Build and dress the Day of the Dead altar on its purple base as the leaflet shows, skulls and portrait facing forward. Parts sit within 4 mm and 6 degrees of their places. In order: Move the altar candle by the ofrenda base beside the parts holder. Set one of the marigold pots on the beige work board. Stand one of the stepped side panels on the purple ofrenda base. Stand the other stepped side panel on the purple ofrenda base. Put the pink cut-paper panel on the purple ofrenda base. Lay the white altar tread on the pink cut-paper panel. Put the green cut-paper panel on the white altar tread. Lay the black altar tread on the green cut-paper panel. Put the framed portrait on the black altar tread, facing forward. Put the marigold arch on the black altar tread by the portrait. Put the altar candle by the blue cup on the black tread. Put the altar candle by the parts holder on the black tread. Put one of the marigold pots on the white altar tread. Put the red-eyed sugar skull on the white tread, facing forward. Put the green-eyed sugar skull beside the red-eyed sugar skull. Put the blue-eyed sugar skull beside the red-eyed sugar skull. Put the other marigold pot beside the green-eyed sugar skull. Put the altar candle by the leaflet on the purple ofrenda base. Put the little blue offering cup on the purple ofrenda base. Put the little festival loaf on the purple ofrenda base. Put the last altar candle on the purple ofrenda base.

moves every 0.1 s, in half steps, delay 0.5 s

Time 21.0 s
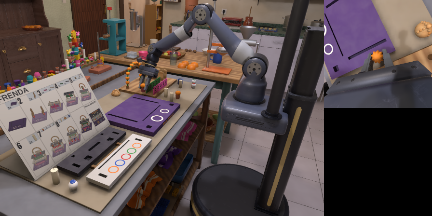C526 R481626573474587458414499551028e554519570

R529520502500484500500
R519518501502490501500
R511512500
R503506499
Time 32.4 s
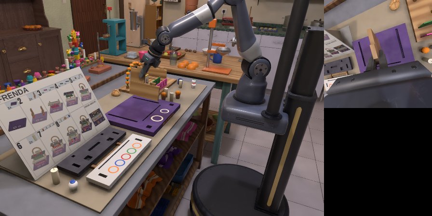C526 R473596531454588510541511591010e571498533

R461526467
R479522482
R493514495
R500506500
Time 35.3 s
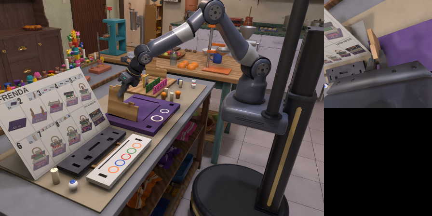C526 R453611511451587508540515590010e552515523

R496510494507500494500
R498502499
hold
hold
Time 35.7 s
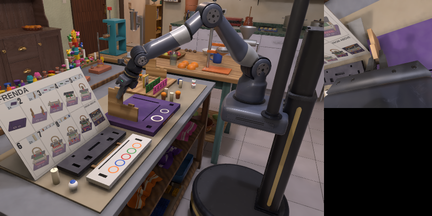C526 R452614508458590514541505591010e548520520

R502498501500500500522
hold
hold
hold
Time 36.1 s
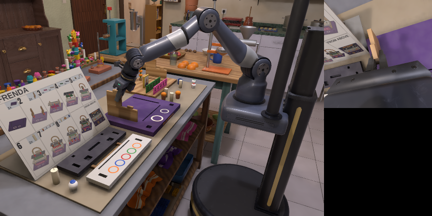C526 R451615507461591517541501591010e546523518

hold
R502498501
hold
hold
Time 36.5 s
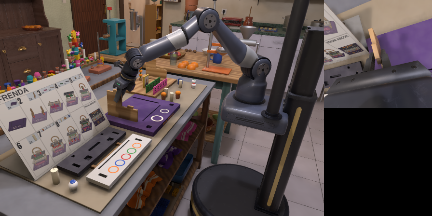C526 R451615507461591517541501591032e546523518

hold
hold
hold
hold
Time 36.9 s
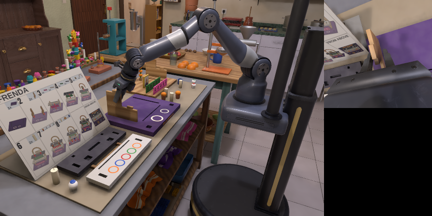C526 R451615507461591517541501591032e546523518

hold
R504492500
R515468495
R526444493
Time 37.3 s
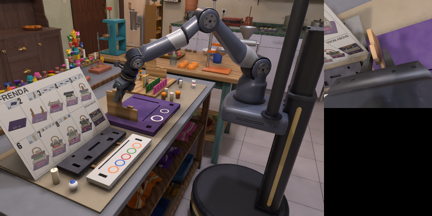C526 R451615507461591517541501591032e546523518

R530436498
R532440512
R534446540
R534454570
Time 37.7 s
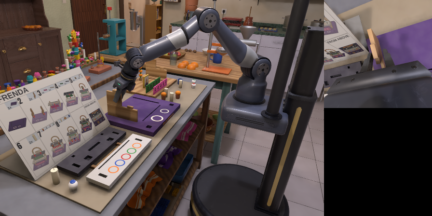C526 R453611506461591517541501591032e548521518

R533464591
R530474603
R527482606
R527488608
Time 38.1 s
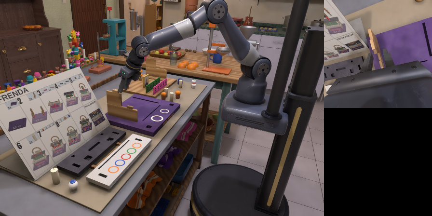C526 R458600510461590517541501591032e556511521

R526490610
R523492606
R522496608
R521498610
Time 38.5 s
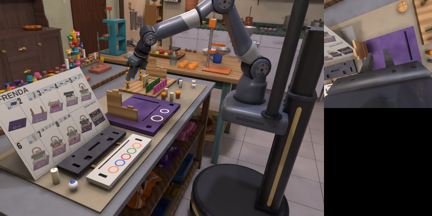C526 R465594531461590517541501591032e563504532

R521500610
R520498608
R519500611
R519502611502500501503
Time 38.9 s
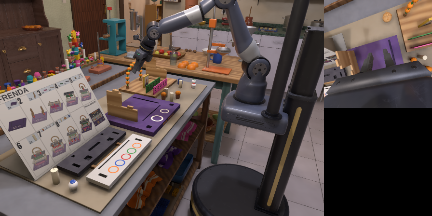C526 R469592555461590517541501591032e567500541

R518504607
R518504607
R518502609
R518502607
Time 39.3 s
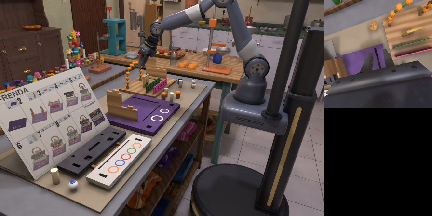C526 R473593580461590517541501591032e569500551

R519504609
R519504609
R518504607
R518506607
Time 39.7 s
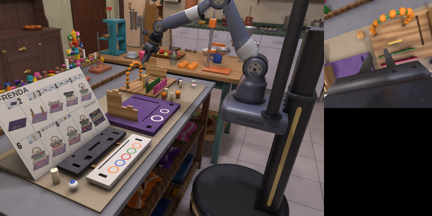C526 R476594603461590517541500591035e568503561

R518506607
R516506606
R518506607
R519508605
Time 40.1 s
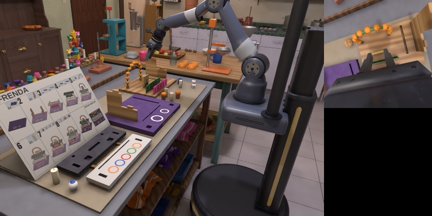C526 R480595628461590517541500591035e567509573

R517508598
R513510586
R510510561
R508510541
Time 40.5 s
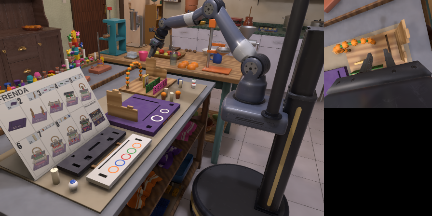C526 R483597652461590518541500591035e566519586

R505506517
R503504503
R501502498
hold
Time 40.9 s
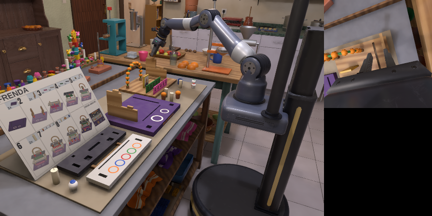C526 R486599670461590518541500591035e565532598

hold
hold
hold
hold
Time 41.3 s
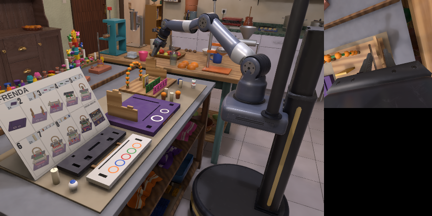C526 R487600673461590518541500591035e565534599

R501498496
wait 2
R501498498
hold
R501504498
R503530499
